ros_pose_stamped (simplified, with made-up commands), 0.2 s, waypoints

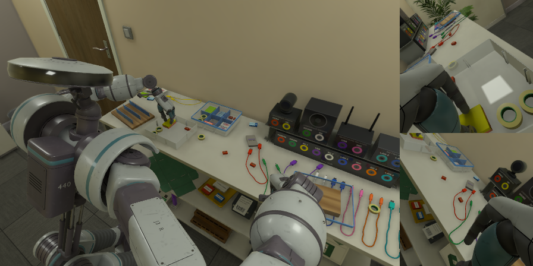R 392 -567 164, 1 -1 -100, 87 50 0, 19, tips 21 31 153, 23 86 155, 9 55 93. L 669 209 43, 0 -1 -100, -2 100 -1, 13, tips 21 -35 153, 23 -81 155, 9 -55 80. Base. Camera -162 -666 943, 60 46 -65, 58 -82 -5
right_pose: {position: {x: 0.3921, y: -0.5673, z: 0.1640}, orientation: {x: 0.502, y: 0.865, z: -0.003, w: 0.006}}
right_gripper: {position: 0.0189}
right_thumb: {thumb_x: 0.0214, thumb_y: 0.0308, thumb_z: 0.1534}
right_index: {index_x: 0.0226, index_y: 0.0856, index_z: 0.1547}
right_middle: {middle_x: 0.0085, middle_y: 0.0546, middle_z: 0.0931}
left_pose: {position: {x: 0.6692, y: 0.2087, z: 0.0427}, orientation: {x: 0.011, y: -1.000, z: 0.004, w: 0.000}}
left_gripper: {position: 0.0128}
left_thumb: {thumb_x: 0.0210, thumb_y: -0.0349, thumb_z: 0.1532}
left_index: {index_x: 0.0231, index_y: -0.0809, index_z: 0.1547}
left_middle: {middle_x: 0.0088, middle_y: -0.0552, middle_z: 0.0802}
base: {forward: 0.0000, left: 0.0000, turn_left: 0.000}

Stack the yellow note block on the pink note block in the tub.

right_pose: {position: {x: 0.3919, y: -0.5672, z: 0.1637}, orientation: {x: 0.502, y: 0.865, z: -0.002, w: 0.006}}
right_gripper: {position: 0.0188}
right_thumb: {thumb_x: 0.0216, thumb_y: 0.0306, thumb_z: 0.1534}
right_index: {index_x: 0.0221, index_y: 0.0853, index_z: 0.1547}
right_middle: {middle_x: 0.0085, middle_y: 0.0545, middle_z: 0.0932}
left_pose: {position: {x: 0.6693, y: 0.2086, z: 0.0428}, orientation: {x: 0.011, y: -1.000, z: 0.004, w: 0.000}}
left_gripper: {position: 0.0178}
left_thumb: {thumb_x: 0.0210, thumb_y: -0.0309, thumb_z: 0.1532}
left_index: {index_x: 0.0221, index_y: -0.0854, index_z: 0.1547}
left_middle: {middle_x: 0.0088, middle_y: -0.0539, middle_z: 0.0874}
base: {forward: -0.0001, left: -0.0001, turn_left: 0.000}
